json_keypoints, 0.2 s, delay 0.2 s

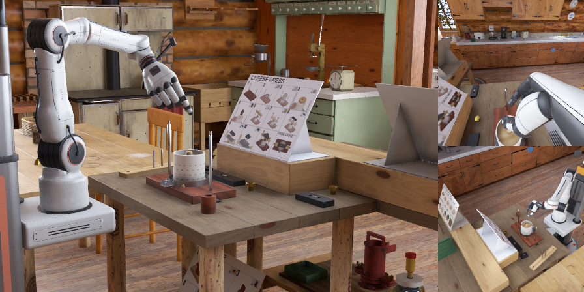R 490 -58 286, 49 -26 -83, -47 -88 0, 15, tips 21 41 176, 22 92 178, 9 61 105, -14 57 94, -30 56 84. Base. Camera -737 -1873 567, 59 79 -18, 80 -60 0
{"arm": {"points": [430.9, -26.7, 386.2, 498.0, -42.6, 286.4, 481.6, -73.2, 286.3], "thumb": [21.5, 40.6, 176.4], "index": [21.6, 92.1, 178.2], "middle": [9.3, 61.4, 105.2], "ring": [-13.9, 57.1, 94.1], "little": [-30.0, 55.6, 84.4]}, "base": [0.0, 0.0, 0.000]}

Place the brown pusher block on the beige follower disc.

{"arm": {"points": [431.2, -27.1, 385.9, 498.3, -42.9, 286.1, 481.7, -73.7, 286.0], "thumb": [21.7, 41.2, 176.7], "index": [21.4, 91.7, 178.1], "middle": [9.2, 61.5, 105.4], "ring": [-13.9, 57.2, 94.1], "little": [-29.8, 55.6, 83.9]}, "base": [-15.6, -55.4, 0.000]}
